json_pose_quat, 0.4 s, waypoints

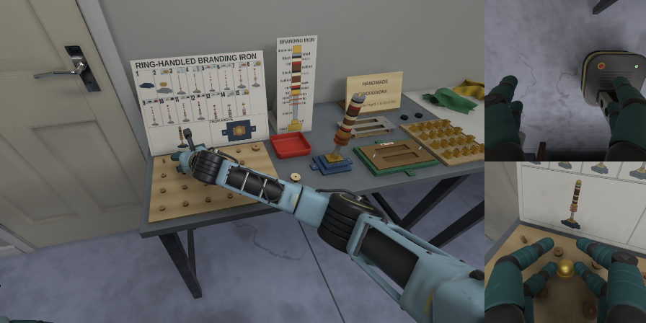R 662 49 819, 80 29 -53, 34 -94 0, 26, tips 19 -21 131, 19 21 131, -19 19 133, -19 -18 133. L 251 370 788, 0 0 -100, 0 -100 0, 112, tips 19 66 131, 19 -66 131, -19 -66 131, -19 66 131. Base. Head -12 45. Camera 132 -15 1302, 69 -15 -71, -21 -98 0
{"right": {"position": [0.662, 0.049, 0.819], "rotation": [0.083, -0.861, -0.154, -0.478], "gripper": 0.026, "thumb": [0.019, -0.021, 0.131], "index": [0.019, 0.021, 0.131], "middle": [-0.019, 0.019, 0.133], "ring": [-0.019, -0.018, 0.133]}, "left": {"position": [0.251, 0.370, 0.788], "rotation": [0.001, 1.000, 0.000, -0.001], "gripper": 0.112, "thumb": [0.019, 0.066, 0.131], "index": [0.019, -0.066, 0.131], "middle": [-0.019, -0.066, 0.131], "ring": [-0.019, 0.066, 0.131]}, "base": [0.000, 0.000, 0.000], "head": [-0.208, 0.784]}

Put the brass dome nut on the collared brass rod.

{"right": {"position": [0.662, 0.049, 0.828], "rotation": [0.085, -0.860, -0.157, -0.477], "middle": [-0.019, 0.006, 0.128], "ring": [-0.019, -0.005, 0.128]}, "left": {"rotation": [0.001, 1.000, 0.000, 0.000]}}
